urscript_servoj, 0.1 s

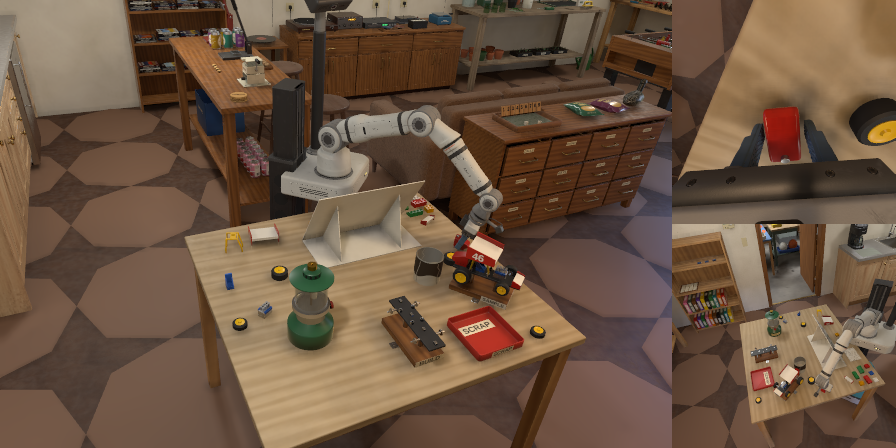R joints 13 62 71 -2 66 -5, 634 -146 22, -33 4 -94, -12 -99 0, 48. Torso joints 533. Base. Camera 664 -1895 1148, -25 81 -54, 95 32 5
servoj([0.2349, 1.0806, 1.2456, -0.0428, 1.1549, -0.0944])
rq_move(143)
set_torso([0.533])
set_base([0.000, 0.000, 0.0000])

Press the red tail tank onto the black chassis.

servoj([0.2354, 1.0813, 1.2501, -0.0428, 1.1490, -0.0946])
set_base([0.000, 0.000, -0.0001])
